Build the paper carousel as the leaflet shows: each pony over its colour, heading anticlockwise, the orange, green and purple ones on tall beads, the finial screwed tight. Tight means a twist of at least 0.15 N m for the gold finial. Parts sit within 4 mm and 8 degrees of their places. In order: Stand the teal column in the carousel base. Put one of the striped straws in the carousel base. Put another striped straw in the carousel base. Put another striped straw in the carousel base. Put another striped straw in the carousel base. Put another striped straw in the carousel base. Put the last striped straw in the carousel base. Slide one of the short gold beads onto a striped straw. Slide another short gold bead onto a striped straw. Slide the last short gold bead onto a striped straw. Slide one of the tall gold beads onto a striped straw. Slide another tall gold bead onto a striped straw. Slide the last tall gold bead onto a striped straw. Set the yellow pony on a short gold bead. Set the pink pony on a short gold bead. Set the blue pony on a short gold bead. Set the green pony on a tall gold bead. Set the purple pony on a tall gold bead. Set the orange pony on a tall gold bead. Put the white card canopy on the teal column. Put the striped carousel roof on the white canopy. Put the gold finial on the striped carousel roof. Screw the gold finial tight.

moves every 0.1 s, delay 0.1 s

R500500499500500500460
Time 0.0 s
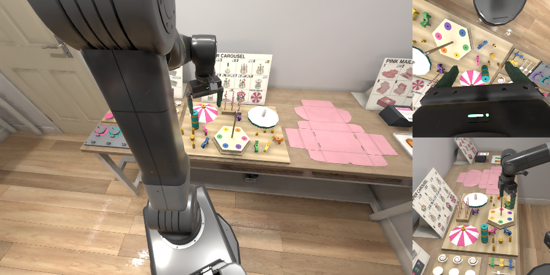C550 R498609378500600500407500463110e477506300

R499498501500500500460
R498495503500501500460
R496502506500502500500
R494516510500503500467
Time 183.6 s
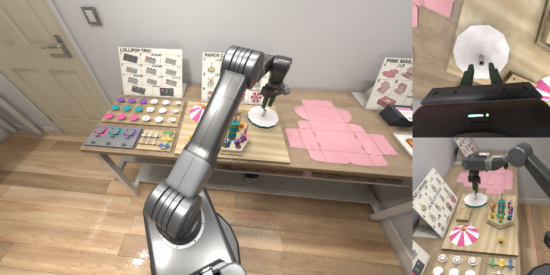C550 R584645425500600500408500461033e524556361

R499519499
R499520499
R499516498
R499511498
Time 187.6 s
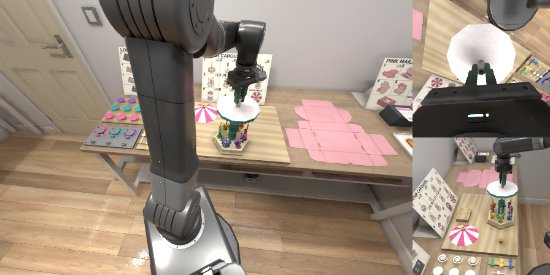C550 R532602381500600500410500456017e486509309

hold
hold
R499500499
R499502500
R499503500
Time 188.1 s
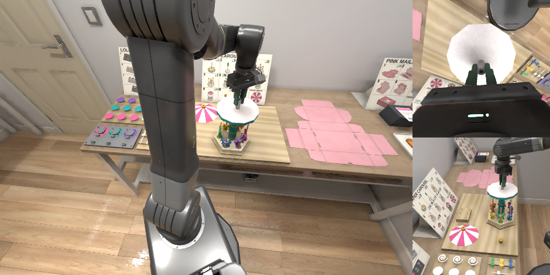C550 R532604381500600500410500456017e486509310

R499504500
R499504499
R499504499
R499504499
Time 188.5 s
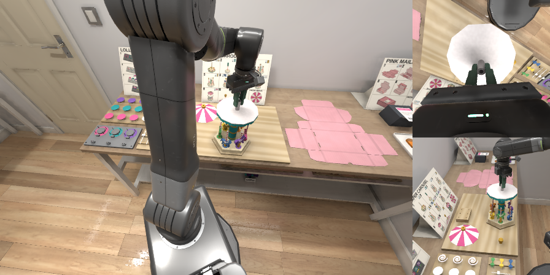C550 R532606382500600500410500456017e486509311

R500504499
R500503499
hold
hold
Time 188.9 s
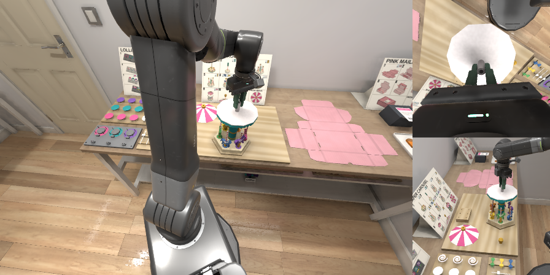C550 R532607381500600500410500456017e487509311

hold
R499511499
R499524499
R499531500
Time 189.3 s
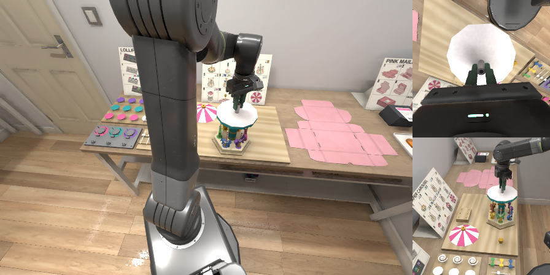C550 R532611382500600500410500456017e487510312

R499531500
R499524499
R499514499501500499514
R499506499501500499510
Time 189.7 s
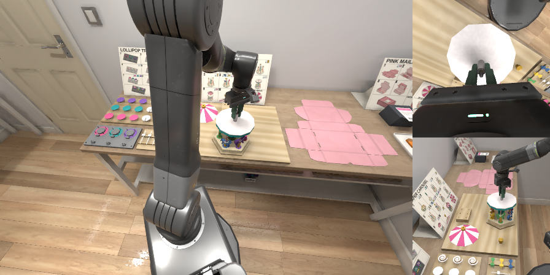C550 R532623381500600500410500456017e489512318

R499501499500500500500
hold
hold
hold
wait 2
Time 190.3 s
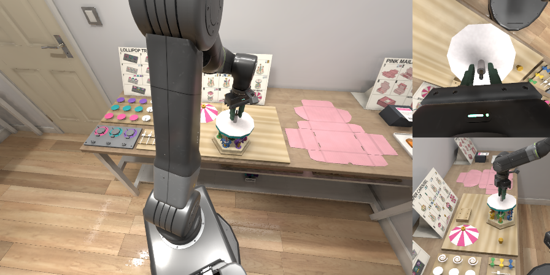C550 R532624382500600500410500456031e489512319

hold
hold
hold
R499488499
R498476500
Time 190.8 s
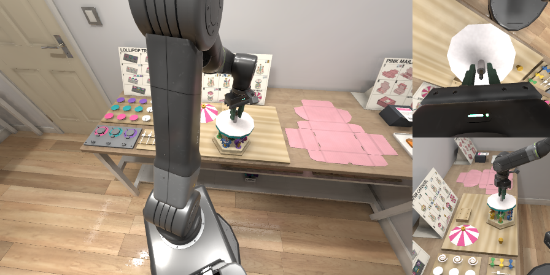C550 R532624382500600500410500456027e489512319

R495472504
R491476512
R483487525
R476499536500500500515
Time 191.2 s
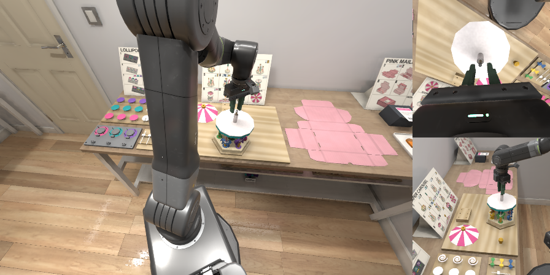C550 R531613384500600500410500456027e487511315

R471509542
R470514543
R471518542
R471520542
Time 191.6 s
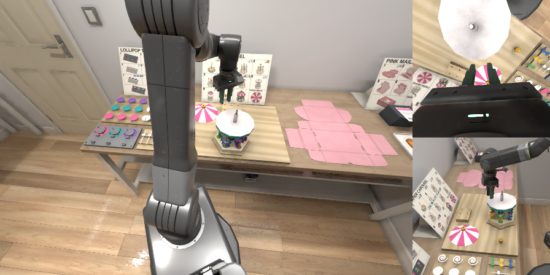C550 R520616401501600500410500456027e485515327

R472522541
R472523541
R473525540
R474528538
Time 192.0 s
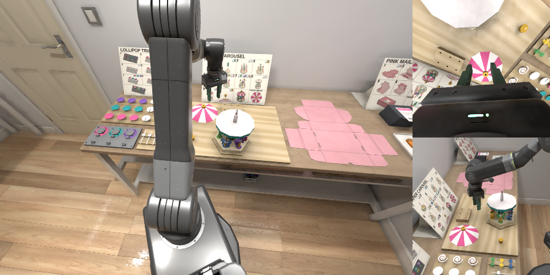C550 R508626420501600500410500456042e482523342

R476532534
R480534529
R487530519
R493523509
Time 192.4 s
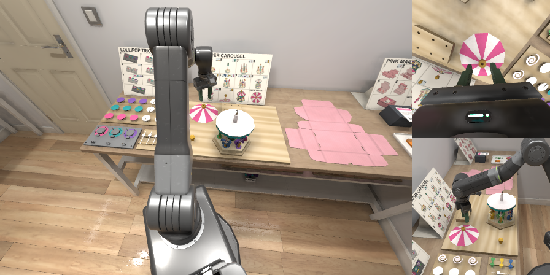C550 R498639435501600500410500456042e478534357

R497512502
hold
R500499499
hold
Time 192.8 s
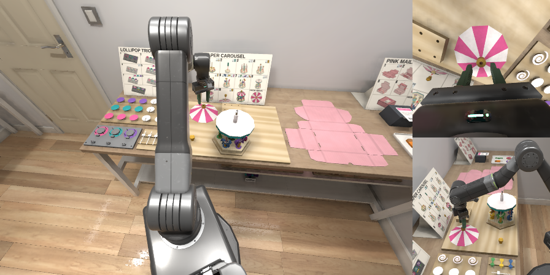C550 R496646438500600500410500456042e478538361

hold
hold
R499508499
R499517499
R499519499
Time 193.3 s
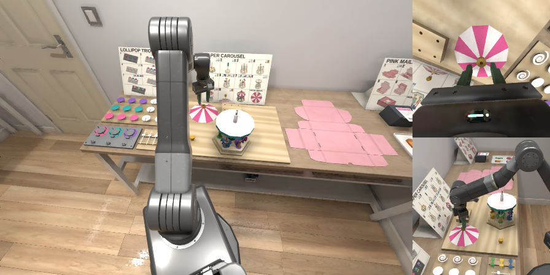C550 R496647438500600500410500456042e478539362

R500514499
R500507498
hold
hold
